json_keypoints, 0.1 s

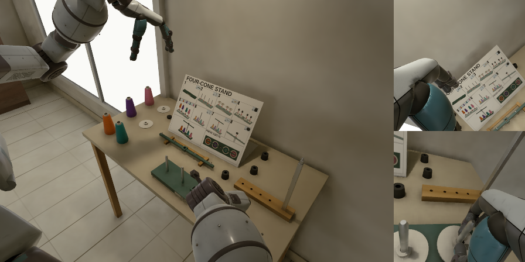R 603 -168 39, 5 19 -98, 94 -33 -1, 5, tips 24 39 134, 27 73 136, 9 55 85. L 599 271 481, 0 0 -100, -100 0 0, 119, tips 21 14 152, 30 -130 154, 6 -130 154. Base. Camera 204 -492 789, 49 62 -61, 79 -61 1
{"right": {"points": [596.3, -190.1, 157.1, 591.0, -163.7, 39.5, 614.4, -171.8, 39.2], "thumb": [24.0, 38.9, 133.6], "index": [26.7, 73.2, 135.7], "middle": [8.5, 54.9, 85.0]}, "left": {"points": [599.1, 271.4, 601.1, 529.3, 271.4, 481.3, 668.3, 271.5, 480.9], "thumb": [21.4, 13.5, 151.9], "index": [29.9, -129.6, 153.6], "middle": [5.8, -130.1, 154.5]}, "base": [0.0, 0.0, 0.000]}

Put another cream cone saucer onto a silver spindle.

{"right": {"points": [596.2, -190.2, 149.3, 593.4, -164.6, 31.7, 612.3, -171.2, 31.5], "thumb": [24.1, 41.0, 132.5], "index": [27.0, 70.3, 134.4], "middle": [8.6, 54.9, 85.1]}, "left": {"points": [599.0, 271.5, 600.9, 529.1, 271.5, 481.1, 668.1, 271.6, 480.6]}, "base": [0.2, -0.2, 0.000]}
